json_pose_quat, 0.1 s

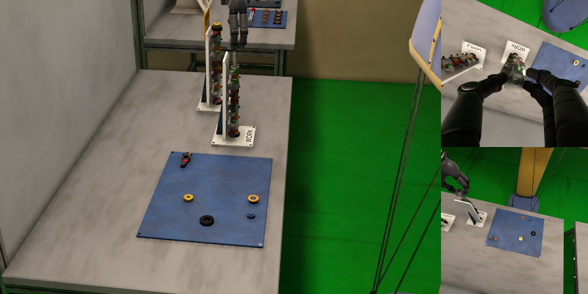R 637 -497 373, 0 0 -100, -17 98 0, 31, tips 0 -25 179, 15 32 178, -15 27 181. Base. Camera 667 1321 1022, 1 -86 -51, -100 -1 0
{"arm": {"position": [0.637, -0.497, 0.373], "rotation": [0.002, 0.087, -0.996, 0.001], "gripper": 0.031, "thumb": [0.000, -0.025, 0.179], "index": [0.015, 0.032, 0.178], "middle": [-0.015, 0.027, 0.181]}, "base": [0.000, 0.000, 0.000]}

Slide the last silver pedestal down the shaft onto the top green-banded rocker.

{"arm": {"position": [0.636, -0.498, 0.368], "gripper": 0.017, "thumb": [0.000, -0.021, 0.178], "index": [0.015, 0.031, 0.179], "middle": [-0.015, 0.022, 0.181]}}
